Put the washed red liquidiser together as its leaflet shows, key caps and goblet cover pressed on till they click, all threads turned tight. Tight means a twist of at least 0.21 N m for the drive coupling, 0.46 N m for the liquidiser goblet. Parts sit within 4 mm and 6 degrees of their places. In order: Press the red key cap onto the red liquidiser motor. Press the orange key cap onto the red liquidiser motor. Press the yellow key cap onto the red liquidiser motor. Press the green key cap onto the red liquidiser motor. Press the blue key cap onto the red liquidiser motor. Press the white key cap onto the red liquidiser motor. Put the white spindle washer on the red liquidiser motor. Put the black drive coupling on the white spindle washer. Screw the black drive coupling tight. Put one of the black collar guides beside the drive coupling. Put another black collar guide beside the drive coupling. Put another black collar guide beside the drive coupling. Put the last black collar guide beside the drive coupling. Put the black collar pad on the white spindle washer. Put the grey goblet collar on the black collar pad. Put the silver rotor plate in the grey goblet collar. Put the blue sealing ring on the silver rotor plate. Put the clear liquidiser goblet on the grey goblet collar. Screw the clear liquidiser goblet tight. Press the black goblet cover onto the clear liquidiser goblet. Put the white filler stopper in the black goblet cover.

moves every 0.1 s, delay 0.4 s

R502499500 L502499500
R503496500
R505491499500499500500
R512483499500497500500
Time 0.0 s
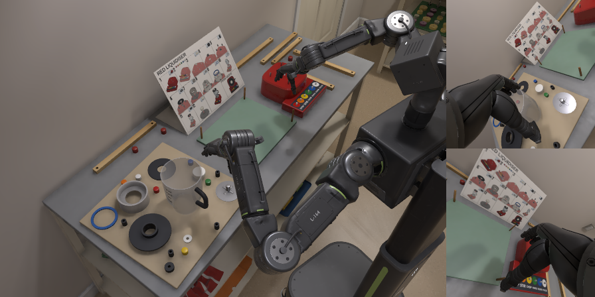C548 R554742547500600500442500582081t513490603i518589604m503590605r489590602l476588586e641681543 L492733445500600500558500418080t513510603i518411604m503410605r489410602l476412586e525716359

R521475498500495500500
R531465498500493500500
R539457498500492500500
R544452498500491500500e550482500
R546450497500490500500e552483497
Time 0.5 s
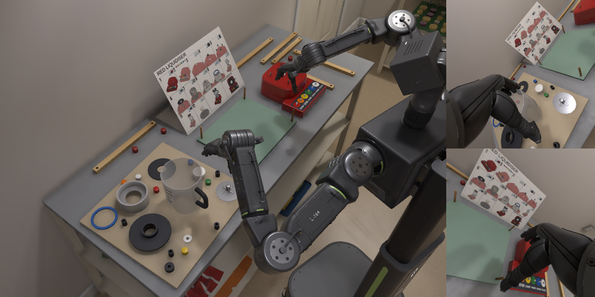C548 R555739547500600500441500581081t513490603i518589604m503590605r489590602l476588586e644679543 L492733446500600500558500418080t513510603i518411604m503410605r489410602l476412586e525716359

R546449497500490500500e553484494
R546449496499490500500e552482489
R547449497499490499500e551485487
R547449496499489499500e550485484
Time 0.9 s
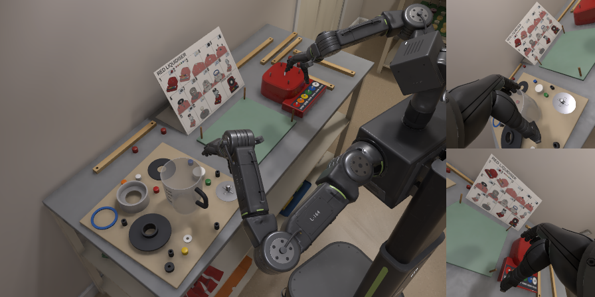C548 R567726546500600500434500575081t513490603i518589604m503590605r489590602l476588586e660674544 L493733446500600500558500418080t513510603i518411604m503410605r489410602l476412586e525716359

R546451496500489499500e547489483
R543453496500489500500e542492484
R537461497500491500500e534492484
R528470498499493500500e525494487
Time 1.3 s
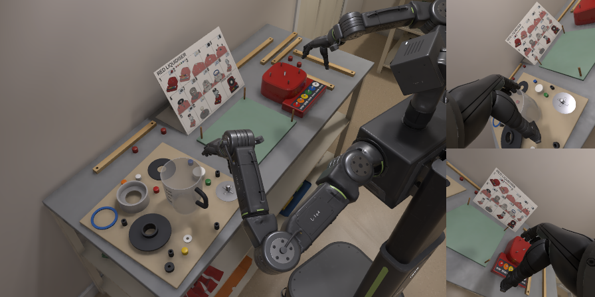C548 R579712545499600500427499568081t513490603i518589604m503590605r489590602l476588586e672670541 L492733446500600500558500418080t513510603i518411604m503410605r489410602l476412586e525716359

R518481499
R510490499500498499500
hold
hold
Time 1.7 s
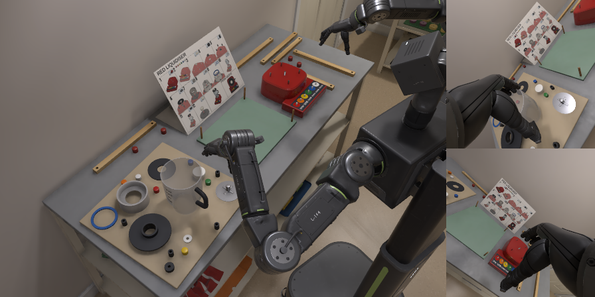C548 R594696544499600500419499558081t513490603i518589604m503590605r489590602l476588586e689666535 L493733446500600500558500418080t513510603i518411604m503410605r489410602l476412586e525716359

L501499499
hold
hold
hold
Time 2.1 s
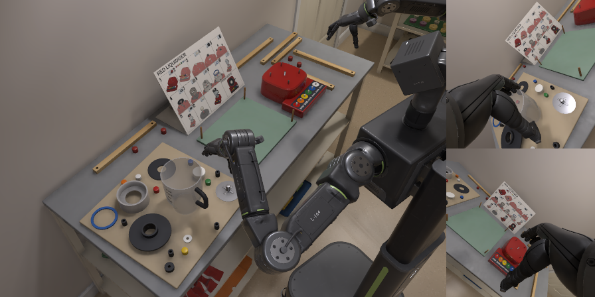C548 R597693544500600500417500556081t513490603i518589604m503590605r489590602l476588586e690666533 L492733446500600500558500418080t513510603i518411604m503410605r489410602l476412586e525716359

hold
R502499499
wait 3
R502500500
B499503496
B497512485
B495524469
R499498496500500500500 B493535453
B491544440
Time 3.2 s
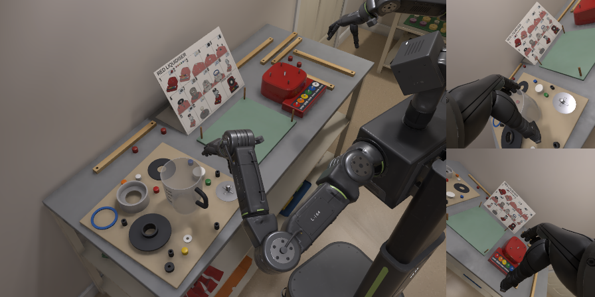C548 R597692544500600500417500556081t513490603i518589604m503590605r489590602l476588586e691666533 L492733446500600500558500418080t513510603i518411604m503410605r489410602l476412586e525716359

B490552431
B490557426
B490558424
B490556426
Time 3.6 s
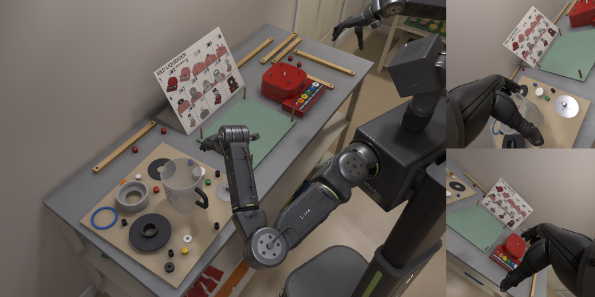C548 R602693539500600500423500564081t513490603i518589604m503590605r489590602l476588586e694666516 L488733452500600500549500413080t513510603i518411604m503410605r489410602l476412586e508716363

B491551431
B492544441
B493535453
B495524468
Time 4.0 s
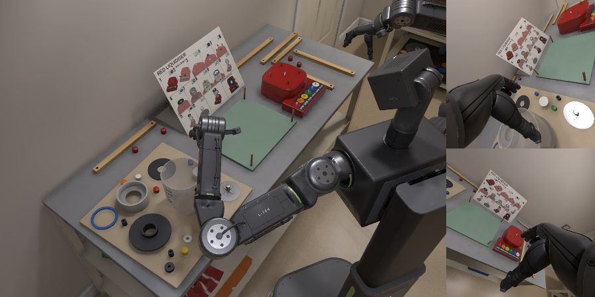C548 R608692526500600500438500579081t513490603i518589604m503590605r489590602l476588586e693666485 L478733465500600500530500405080t513510603i518411604m503410605r489410602l476412586e479716375

B497512484
hold
hold
hold
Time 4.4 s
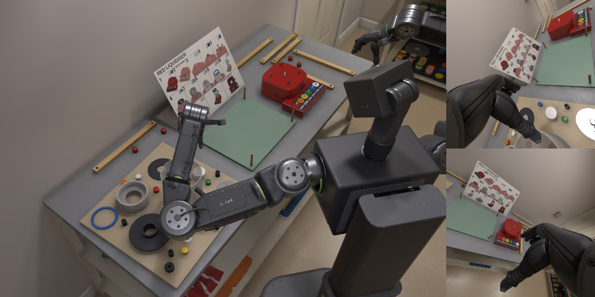C548 R611692517500600500451500587081t513490603i518589604m503590605r489590602l476588586e690666464 L473733476500600500515500401080t513510603i518411604m503410605r489410602l476412586e462716386

hold
hold
hold
Lr500504501
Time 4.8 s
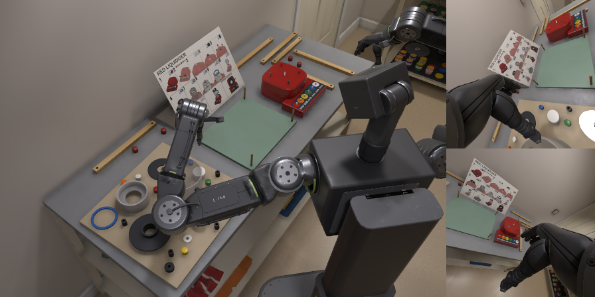C548 R612692516500600500453500588081t513490603i518589604m503590605r489590602l476588586e689666463 L473733478500600500513500401080t513510603i518411604m503410605r489410602l476412586e461716386

Li501500500m501500500r500524499l501513505
Li502500500r501551481l504539502
Lm502500500r502550460l506553481
L501499499r503529457l505540461
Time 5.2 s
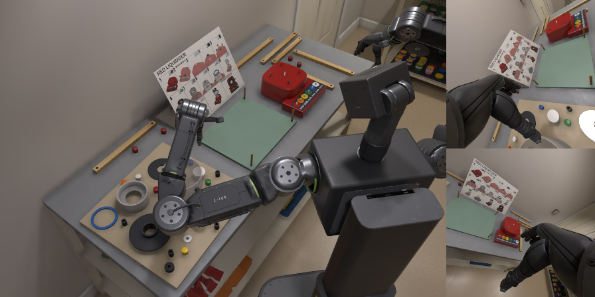C548 R611692516500600500453500588081t513490603i518589604m503590605r489590602l476588586e689666463 L472733477500600500513500401080t513510603i518411604m503410605r489410602l476412586e461716386

Lr501507471l503517465
Lr500500489l501501483
Lr500499497l500499494
L501499499500501500500r500500499l500499497
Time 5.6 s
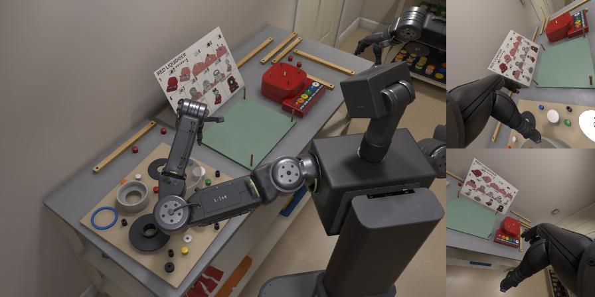C548 R611692516500600500453500588081t513490603i518589604m503590605r489590602l476588586e689666463 L473733478500600500513500401080t513510603i520411604m505410605r491465575l481461579e461716386

L501500498500505501500
L501501497501512504500
L501502495503522507500e503511494
L501503495506531510500e505517492
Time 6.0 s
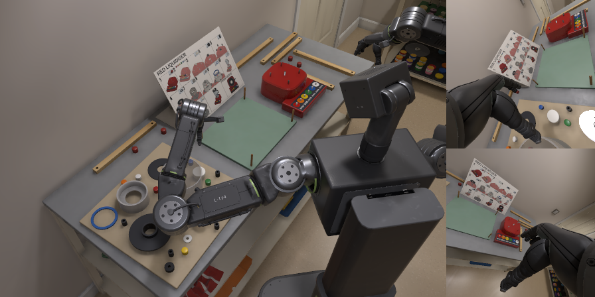C548 R611692516500600500453500588081t513490603i518589604m503590605r489590602l476588586e689666463 L473733478500600500513500401080t513511603i520411604m505410605r491466556l482468552e461716386

L502503495509538512500e507522492
L503502498512540513500e507522492
L503501500514538513500
L503500501513531512500e506519496
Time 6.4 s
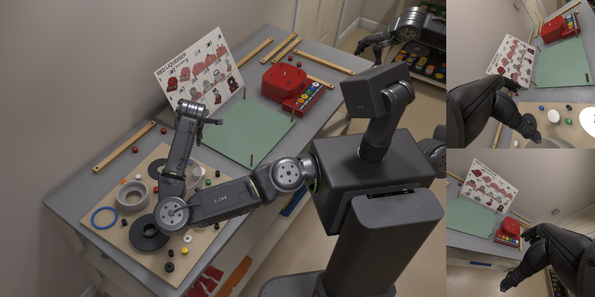C548 R611692516500600500453500588081t513490603i518589604m503590605r489590602l476588586e689666463 L473733477496600501498501400080t513511603i520411604m505410605r491466555l482467550e462719384

L502499502511521509500
hold
hold
hold
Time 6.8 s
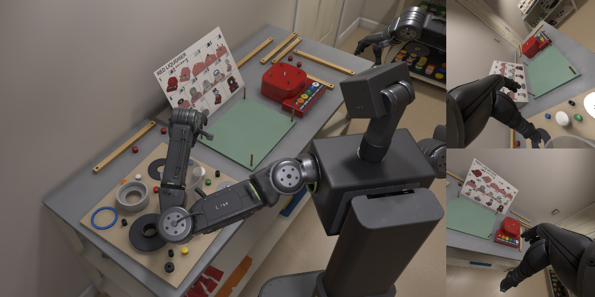C548 R611692516500600500453500588081t513490603i518589604m503590605r489590602l476588586e689666463 L473734477486597518456511411080t513511603i520411604m505410605r491466555l482467550e464725382

hold
hold
hold
hold
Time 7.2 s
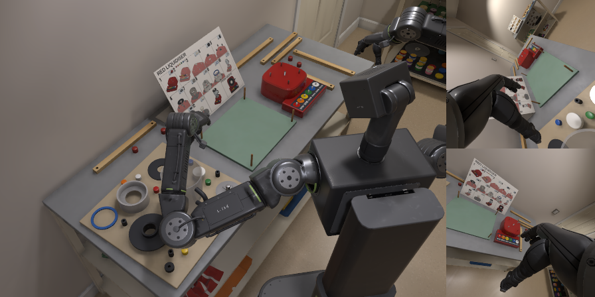C548 R611692516500600500453500588081t513490603i518589604m503590605r489590602l476588586e689666463 L473734478483595528444514418080t513511603i520411604m505410605r491466555l482467550e465728382

L502499498
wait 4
L498498498t500495501i500508501m500506500
L492499498500499500500t500489501i500514501m500511500
L480505497500498500500t500489501i500514501m500512500
L467513496500496499500t500488500i500511500m500512500
L454521492499496499500t500488500i500511500m500512500
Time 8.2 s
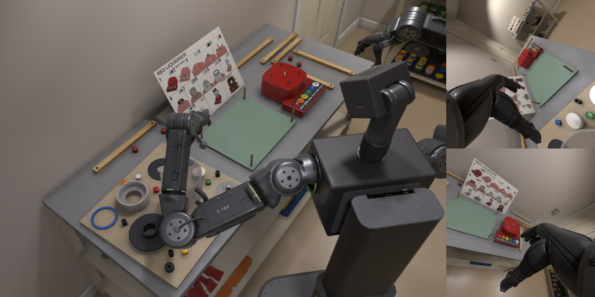C548 R611692516500600500453500588081t513490603i518589604m503590605r489590602l476588586e689666463 L473734478483595528444514418080t513510603i520411604m505411605r491466555l482467550e465728382

L447526489499495499500t500488500i500511500m500512500
L448528487t500488500i500506500m500512500e505506493
L455527488t500496500i500505500m500505500
L465522490500498500500t500497500i500503500m500504500
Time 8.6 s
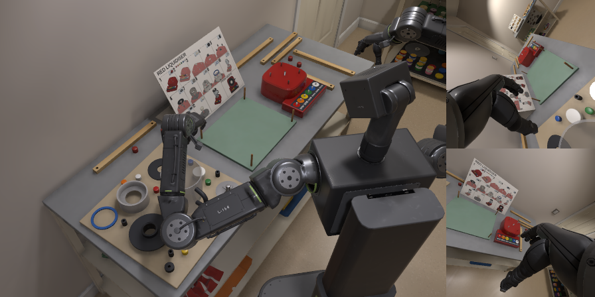C548 R611692516500600500453500588081t513490603i518589604m503590605r489590602l476588586e689666463 L468735477483595527445514417060t513498605i520427606m505424605r491466555l482467550e466729381

L476516493t500497500m500502500
L486509495t500491499i500505499m500506499r500500499l500500499
Lt500499500i500501500m500501500r501500500l501500500
Lt500499500r500500501
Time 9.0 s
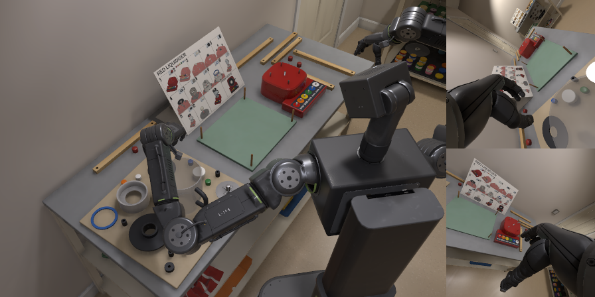C548 R611692516500600500453500588081t513490603i518589604m503590605r489590602l476588586e689666463 L450745474484595526449514415035t513485605i520437606m505437605r491466555l482467550e467731379

Lt500502500r500500501
hold
hold
L496505498
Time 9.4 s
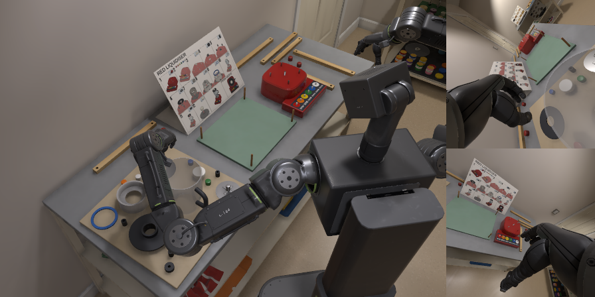C548 R611692516500600500453500588081t513490603i518589604m503590605r489590602l476588586e689666463 L445749473484595526450515415027t513481604i520441605m505441605r492466555l482467550e468732379

L490511496
L482519493
L476526491499499500500
L471537488
L470547487499499499500e502506501
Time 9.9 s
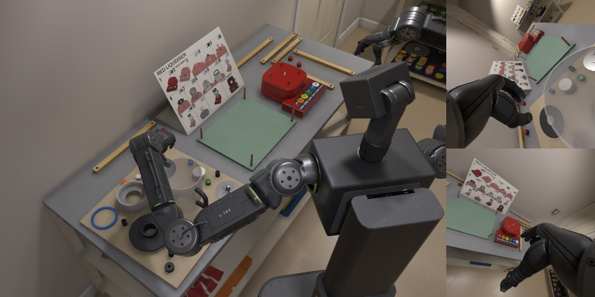C548 R611692516500600500453500588081t513490603i518589604m503590605r489590602l476588586e689666463 L444749472484595525450514415029t513482604i520440606m505440605r492466556l483467550e468732379

L475557488e503509502
L482563490e503511503
L490563494
R502500499 L497560497
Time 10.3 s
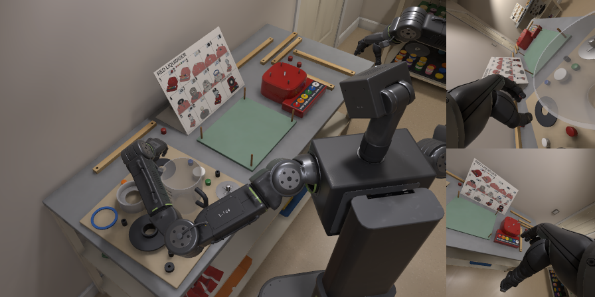C548 R611692516500600500453500588081t513490603i518589604m503590605r489590602l476588586e689666463 L435761469484596525451514414029t513482604i520440606m505440605r492466556l483467550e468734379

L500548498
L501536499
L501520499
L502509499
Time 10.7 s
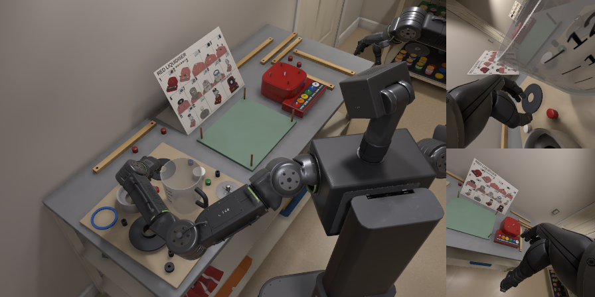C548 R611692516500600500453500588081t513490603i518589604m503590605r489590602l476588586e689666463 L430779467485596524451514414029t513482604i520440606m505440605r492466556l483467550e469737380

hold
hold
L501499499
hold
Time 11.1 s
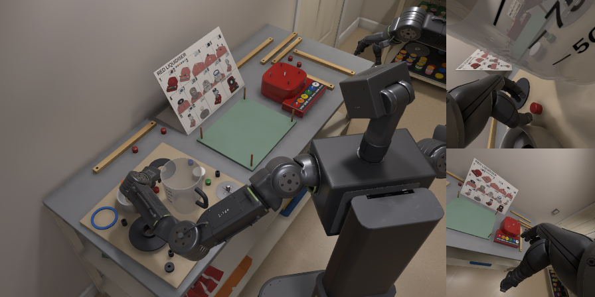C548 R611692516500600500453500588081t513490603i518589604m503590605r489590602l476588586e689666463 L430790467485596524451514414029t513482604i520440606m505440605r492466556l483467550e471742382

L501502500
L501508500
L501513500
L501515500
L502512500
L501508499
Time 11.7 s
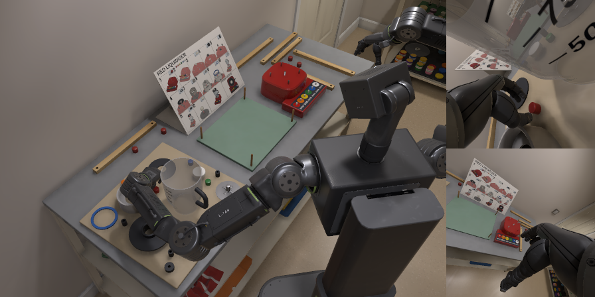C548 R611692516500600500453500588081t513490603i518589604m503590605r489590602l476588586e689666463 L430791467484596524451514414029t513482604i520440606m505440605r492466556l483467550e471742382

hold
L501500499
hold
hold
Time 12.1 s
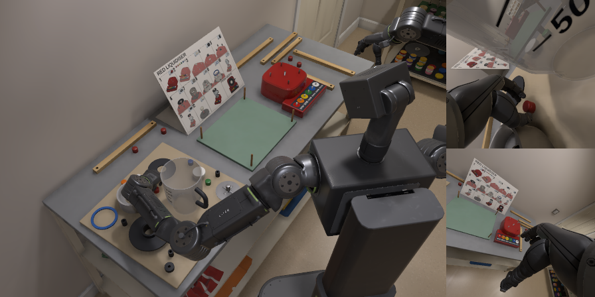C548 R611692516500600500453500588081t513490603i518589604m503590605r489590602l476588586e689666463 L430796467485596524451514414029t513482604i520440606m505440605r492466556l483467550e471744383

hold
Lt500498500i500504500m500503500
Lt500492500i500506500m500505500
Lt500490500i500506500m500505500
Lt500496500i500506500m500505500
Lt500502500i500501500m500505500
Lt500498499i500503499m500501499
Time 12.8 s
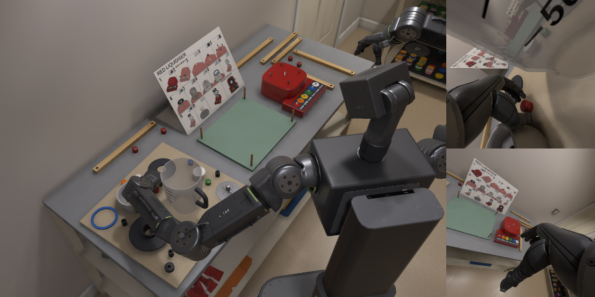C548 R611692516500600500453500588081t513490603i518589604m503590605r489590602l476588586e689666463 L430796467484596524451514414027t513481604i520442606m505441605r492466556l483467550e471744383

Lt501491498i500504499m500501499r500500498l500500498
Lt501487497i499505499m500502499
Lt501491498i499504499m500502499r500500497
Li499506498m500504499l501500498
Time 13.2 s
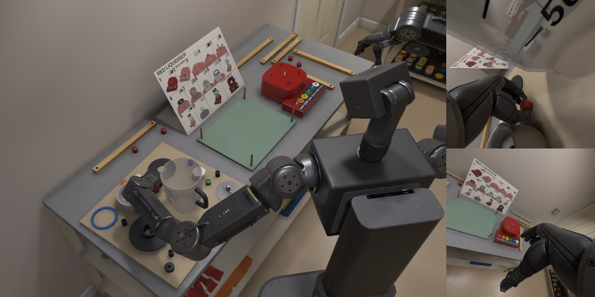C548 R611692516500600500453500588081t513490603i518589604m503590605r489590602l476588586e689666463 L430796467484596524451514414018t512477605i520446606m505446606r492466556l483467550e471744383

Lr500500498e505510503
L501496499t502492498r500500498l501500498e507514504
L501489500t502491498r500500498l500500498
L501478500r500500498l500500498
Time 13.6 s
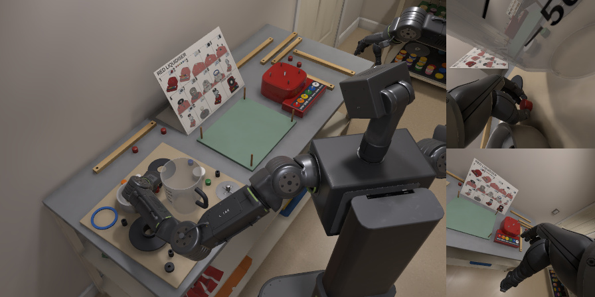C548 R611692516500600500453500588081t513490603i518589604m503590605r489590602l476588586e689666463 L430796467484596524451514414016t512474604i520446606m505446605r492466554l482467549e471744383

L501464500r500500498l500500498
L501455499r500500498e492481492
L502452502e490478494
L503453507500502500500t502489497i499507498r500499499l500499499e488478500
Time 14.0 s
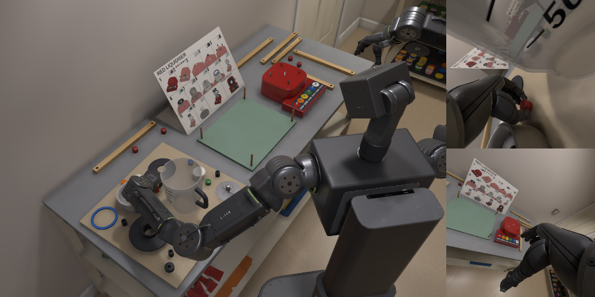C548 R611692516500600500453500588081t513490603i518589604m503590605r489590602l476588586e689666463 L430795467484596524451514414016t513475604i520447606m506447605r492467551l483467546e473747384

L504458520500504500500t502488496m499504498e485479511
L506465534500507500500e481478523
L508473550500509500500r499499499l500499499e476473537
L510481559501511500500m500504499e476472547
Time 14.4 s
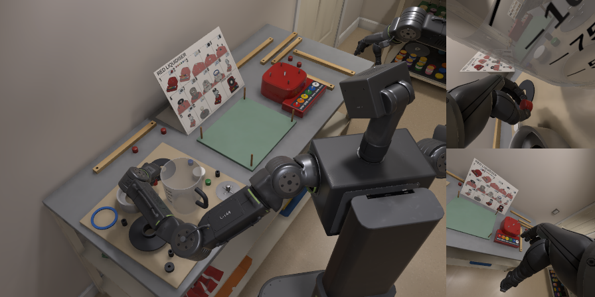C548 R611692516500600500453500588081t513490603i518589604m503590605r489590602l476588586e689666463 L430781468484596524451514414016t513475604i520446606m506447605r492467549l482467544e470741382

L510487557501511500500
L509492551501510500500
L507495545501508500500r500499499
L506497543501507501500e496498547
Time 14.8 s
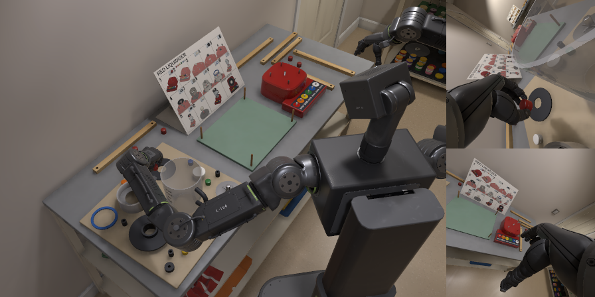C548 R611692516500600500453500588081t513490603i518589604m503590605r489590602l476588586e689666463 L432771479486596525445514418015t513474604i520447606m505447605r492465548l482466543e463733392

L507498545501507501500
L510499551501508501500
L517499559501509500500
L523499565500510500500
